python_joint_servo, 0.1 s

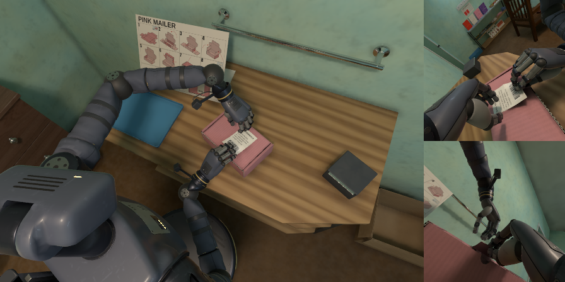R joints 0 3 -57 102 -104 -66 88, 464 13 99, 93 -15 -33, 33 -6 94, 0, tips 15 39 124, 21 51 126, 4 51 124, -13 46 121, -27 49 109. L joints 80 30 -84 83 108 -64 -47, 540 31 124, 0 0 -100, 8 100 0, 24, tips 15 -27 125, 21 -66 125, 4 -66 125, -12 -67 122, -28 -69 109. Torso joints 627. Base. Camera 203 -248 945, 26 35 -90, 62 -78 -12
right.servo_j([0.000, 0.057, -1.003, 1.774, -1.809, -1.148, 1.538])
right.gripper.move(0.000)
right.move_thumb(0.015, 0.039, 0.124)
right.move_index(0.021, 0.051, 0.126)
right.move_middle(0.004, 0.051, 0.124)
right.move_ring(-0.013, 0.046, 0.121)
right.move_little(-0.027, 0.049, 0.109)
left.servo_j([1.405, 0.517, -1.467, 1.455, 1.887, -1.109, -0.828])
left.gripper.move(0.024)
left.move_thumb(0.015, -0.027, 0.125)
left.move_index(0.021, -0.066, 0.125)
left.move_middle(0.004, -0.066, 0.125)
left.move_ring(-0.012, -0.067, 0.122)
left.move_little(-0.028, -0.069, 0.109)
torso.move(0.627)
base.move(0.000, 0.000, 0.000)

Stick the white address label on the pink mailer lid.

right.servo_j([-0.002, 0.056, -1.002, 1.775, -1.806, -1.148, 1.538])
right.move_thumb(0.016, 0.048, 0.121)
right.move_index(0.020, 0.044, 0.123)
right.move_middle(0.005, 0.048, 0.123)
right.move_ring(-0.012, 0.046, 0.121)
right.move_little(-0.027, 0.050, 0.109)
left.servo_j([1.388, 0.453, -1.486, 1.440, 1.851, -1.064, -0.788])
left.move_thumb(0.015, -0.028, 0.125)
torso.move(0.626)
